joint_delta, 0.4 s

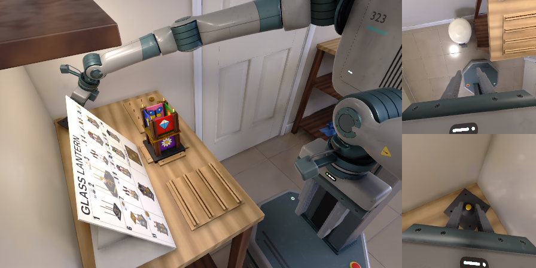R joints 66 43 -72 36 61 -45 31, 829 -667 48, 49 -29 -82, -52 -86 0, 36. L joints 88 38 -94 138 85 -88 104, 407 140 178, 0 0 -100, 6 -100 0, 46. Torso joints 755. Base. Camera 719 265 630, -33 -67 -66, -90 45 -1

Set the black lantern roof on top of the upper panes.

R497502500505495505507473 B500500500
